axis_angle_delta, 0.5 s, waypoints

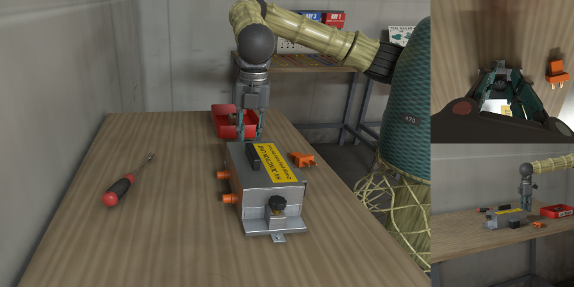R 719 -83 76, 0 1 -100, -81 58 1, 28. Base. Camera 1116 522 409, -40 -80 -44, -90 44 2

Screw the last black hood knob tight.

position: 0.0 0.0 0.0; rotation: 0.41 0.01 -0.91 0.1; gripper: 4.0
base: 0.0 0.0 0.0
